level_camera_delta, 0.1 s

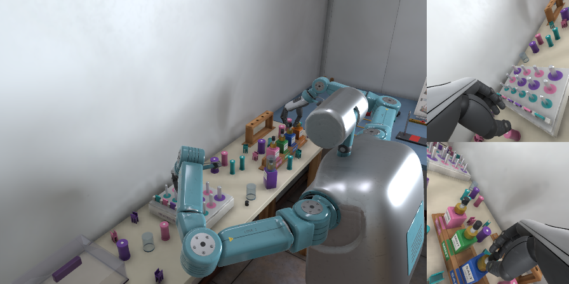R 334 837 1581, -5 100 1, -98 -5 18, 15, tips 15 31 124, 24 60 126, 5 62 124. L -118 786 1021, 0 100 0, 50 0 -87, 22, tips 16 -28 125, 24 -65 126, 6 -65 125. Base. Camera 1784, -1 50 86, 100 2 0

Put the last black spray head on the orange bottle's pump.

R499476499500499500512t500495500i500508500m501506500 L500500500500500500499t500500500i500500500m500500500 B500500500
